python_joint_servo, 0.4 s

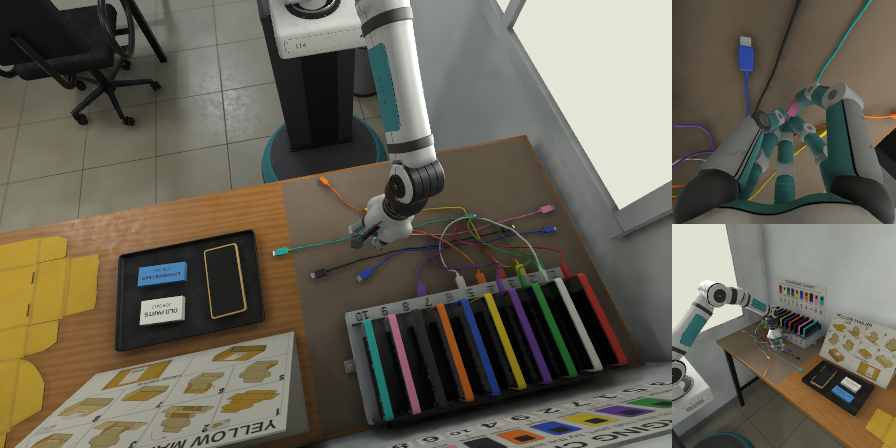R joints -7 46 84 -12 53 -142, 671 33 864, -2 -17 -98, -92 39 -5, 2, tips 0 -7 148, 34 -12 146, 8 8 146, -2 8 151, -8 -1 151. Torso joints 654. Base. Camera 929 -98 1599, -38 6 -92, 20 98 -2
arm.servo_j([-0.121, 0.798, 1.459, -0.212, 0.931, -2.484])
arm.gripper.move(0.002)
arm.move_thumb(0.000, -0.007, 0.148)
arm.move_index(0.034, -0.012, 0.146)
arm.move_middle(0.008, 0.008, 0.146)
arm.move_ring(-0.002, 0.008, 0.151)
arm.move_little(-0.008, -0.001, 0.151)
torso.move(0.654)
base.move(0.000, 0.000, 0.000)

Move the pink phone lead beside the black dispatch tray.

arm.servo_j([-0.135, 0.798, 1.452, -0.249, 0.953, -2.450])
arm.gripper.move(0.000)
arm.move_thumb(0.000, 0.004, 0.142)
arm.move_index(0.029, -0.010, 0.144)
arm.move_middle(0.001, 0.002, 0.141)
arm.move_ring(0.005, -0.007, 0.143)
arm.move_little(0.009, 0.003, 0.143)
